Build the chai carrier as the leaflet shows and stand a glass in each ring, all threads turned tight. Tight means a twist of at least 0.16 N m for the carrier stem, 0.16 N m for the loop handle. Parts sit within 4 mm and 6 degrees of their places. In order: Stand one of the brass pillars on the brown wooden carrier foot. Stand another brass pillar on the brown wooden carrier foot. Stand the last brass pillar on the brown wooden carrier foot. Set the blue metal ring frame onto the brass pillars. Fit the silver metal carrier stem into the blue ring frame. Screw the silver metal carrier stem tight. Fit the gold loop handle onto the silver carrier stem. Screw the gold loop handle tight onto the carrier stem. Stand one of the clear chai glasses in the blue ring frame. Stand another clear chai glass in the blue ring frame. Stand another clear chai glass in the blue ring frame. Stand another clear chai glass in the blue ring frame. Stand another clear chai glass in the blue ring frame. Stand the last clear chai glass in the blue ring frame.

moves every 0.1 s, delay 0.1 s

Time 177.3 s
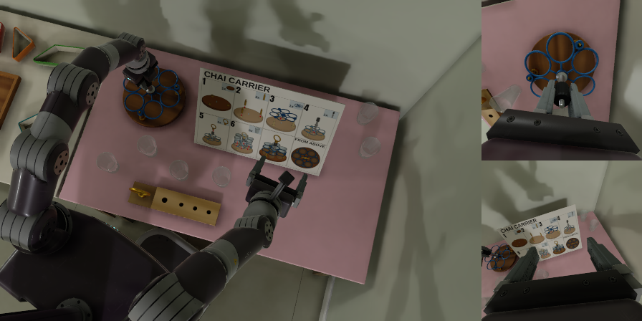C576 R528772314533564569590500457094e474686239 L428846401500600500567500575028e411741352

L499501499500513500500
hold
hold
L499499499500501500516
L499498499500500500500
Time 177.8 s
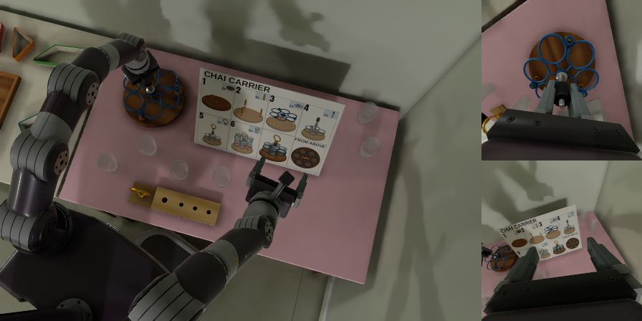C576 R528772314533564569590500457094e474686239 L428846401500600500579500561027e411741352

hold
L500498499
hold
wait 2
L500490499
L500480499
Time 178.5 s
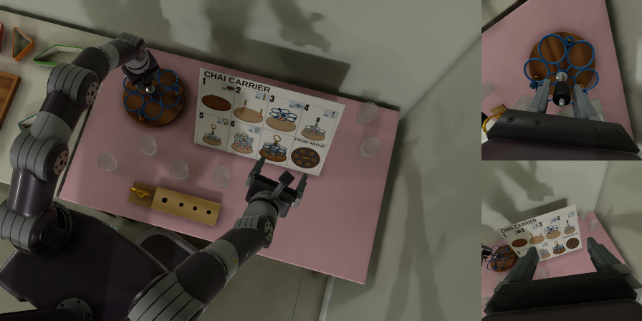C576 R527772314533564569590500457094e474686239 L428846401500600500579500561043e411741352

L499474498
L499471496500499500500
L499475490499498500500
L499481482499496500500
L498487472500494500500
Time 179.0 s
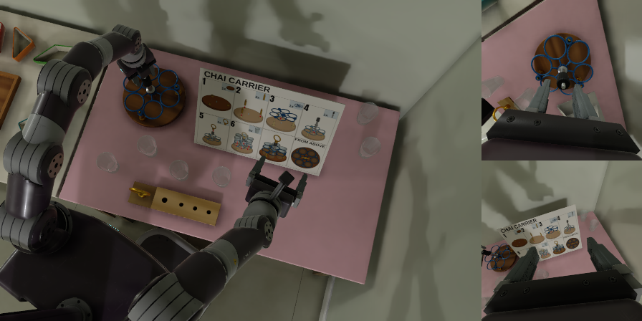C576 R527772314533564569590500457094e474686239 L428833399500600500579500562043e410730349

L497491463500492500503
L497494456500490500500
L497497453499489500500
L497499452499490500500
L496500452499490500500
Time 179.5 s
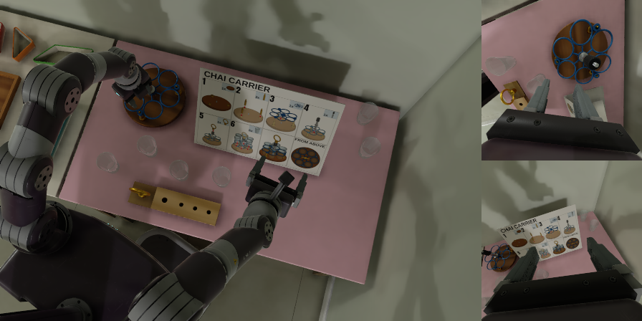C576 R527772314533564569590500457094e474686239 L427829379500600500568500574046e410716339

L496502451499489501500
L497505451499489501503
Re500501500 L497509452499489500500e508493488
L496512454500490500500
L496516455500490500500
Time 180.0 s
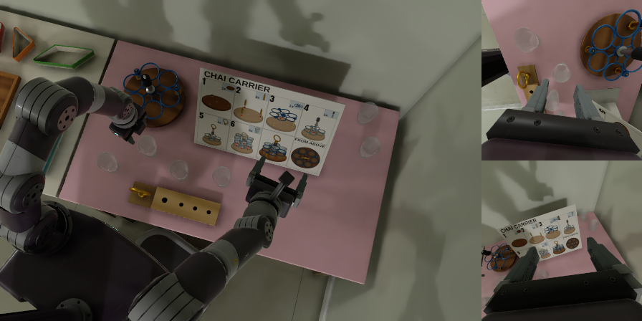C576 R528772314533564569590500457094e474686239 L425831353500600500551500586049e412709329

L497519456499490500500
L497522458499491500500
L497524460500492500503
L496524464500492500500
L497523470500493500500
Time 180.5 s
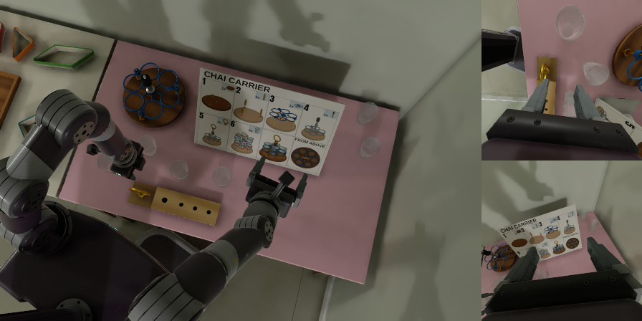C576 R528772314533564569590500457094e474686239 L424843329500600500535500594053e421715325

L498517478500495499500
L498511486500497499500
L499507492
L499505494500499500500
L499503497
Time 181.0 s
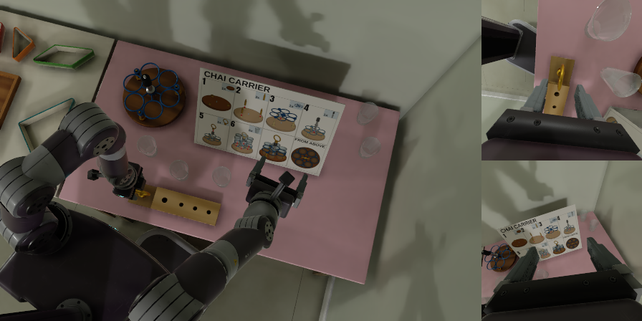C576 R528772314533564569590500457094e474686239 L423851319500600500527500596052e428724322

L499501498
hold
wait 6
L499500499
hold
L499500500
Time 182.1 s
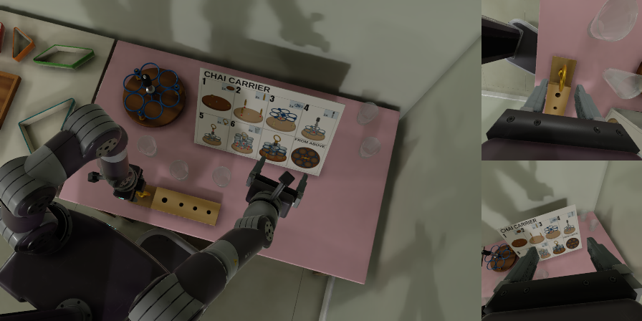C576 R528772314533564569590500457094e474686239 L423852318500600500526500596052e428725322

hold
hold
L499507500500500500494
L499514500500500500489
L500519501
L500522501
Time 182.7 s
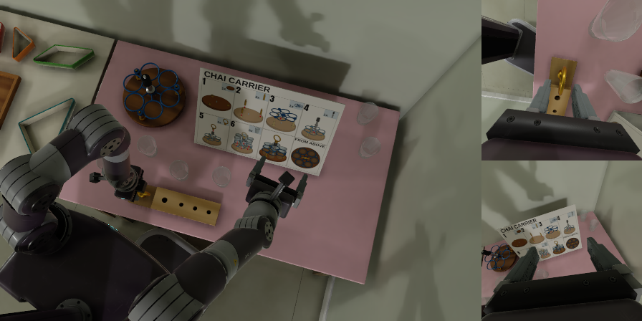C576 R528772314533564569590500457094e474686239 L423857318499600500526500596041e429729323

L499524500
L499523500
L499522499
L500522499e505524506
L500519500e505522506
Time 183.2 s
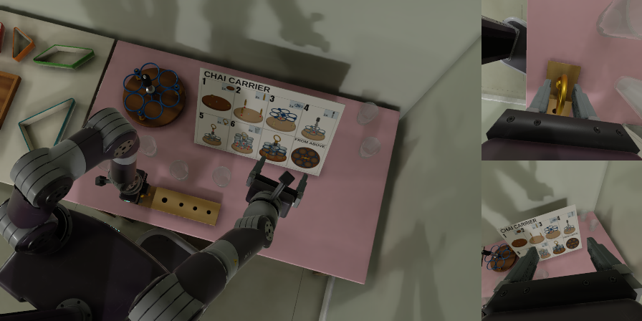C576 R528772314533564569590500457094e474686239 L423870318499600500526500596041e432743326

L499515499
L500508500
L499502499
L499500499
hold
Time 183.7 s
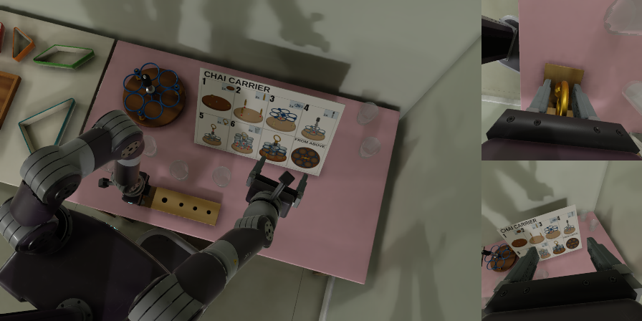C576 R528772314533564569590500457094e474686239 L423876318500600500526500596041e434750328

hold
L500499500500500500460
L499499500500500500460
L499499499500500500466
hold
hold
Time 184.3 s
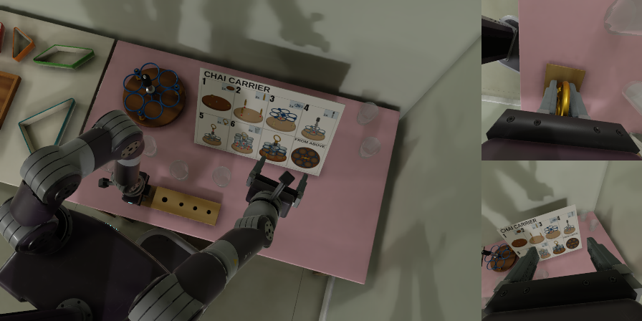C576 R528772314533564569590500457094e474686239 L423876318499600500526500596021e434750328

hold
L499490500
L499481500
L500475502500499499500
L500471506500498500500
L500465513500496500500
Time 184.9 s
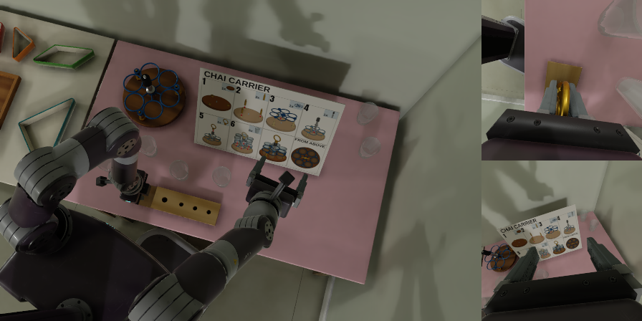C576 R528772314533564569590500457094e474686239 L423869319500600500526500597021e433743327

L501462519500494500500
L501459522499493500500
L501458524500492501500
Re500501500 L501458526500491501500e481461498
L502459528500491500500
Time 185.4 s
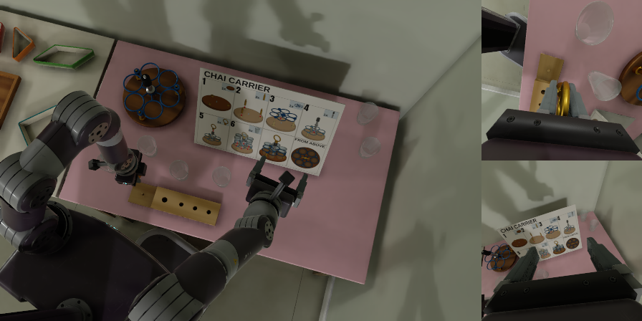C576 R528772314533564569590500457094e474686239 L424848330500600500515500599021e423721327

L502462531500490500500
L502466534500489500500
L503471539500487500500
L503477543500486500500
L503486546500485500500
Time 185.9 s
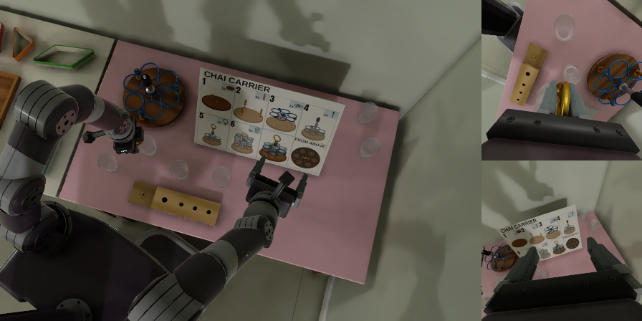C576 R528772314533564570590500457094e474686239 L425829348500600499494501600021e412706326

L503493548501485500500
L503498549501485500500
L503501549501484500500
L503503548501484500500
L503504548501485500500
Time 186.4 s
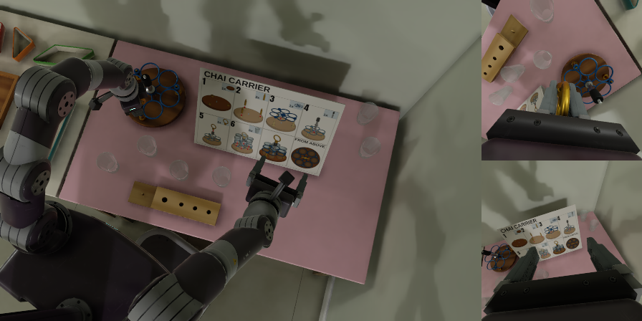C576 R528772314533564570590500457094e474686239 L427826374500600499465501594021e410712337

L504505545501486500500
L503505540501487500500
L502504529501490500500
L502502518501494500500
L502501511502497500500
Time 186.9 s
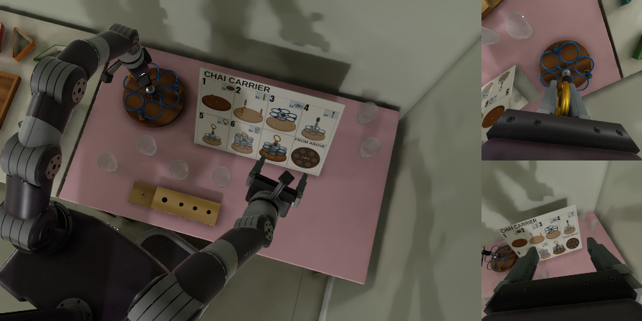C576 R527772314533564569590500457094e474686239 L428828397500600498443501582021e410725348

L501500507501498500500
L501500504500498500500
hold
L500499500
hold
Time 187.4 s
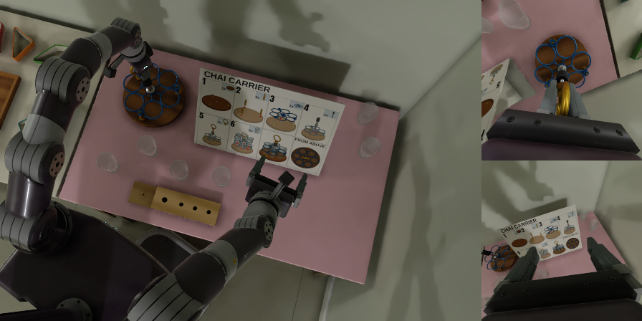C576 R527772314533564569590500457094e474686239 L428829401499600499439500580021e410729350

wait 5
L500498498
hold
hold
L500499499
hold
